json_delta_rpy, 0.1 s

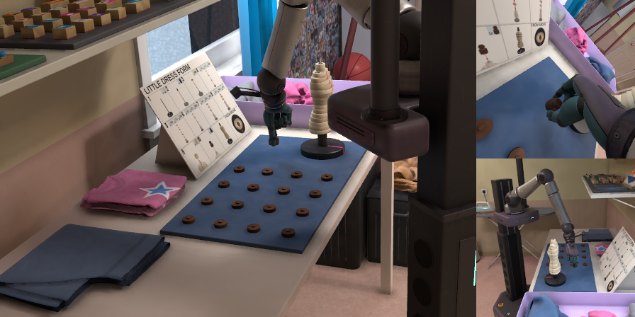R 603 95 76, 0 0 -100, 86 -50 1, 15, tips 15 25 124, 15 65 126, 7 44 67, -10 41 59, -21 41 53. Base. Camera -1131 863 783, 87 -33 -37, -38 -92 -7

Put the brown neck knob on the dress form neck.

{"arm": {"position": {"x": -0.8, "y": -7.1, "z": 22.4}, "grip": 0.00}}
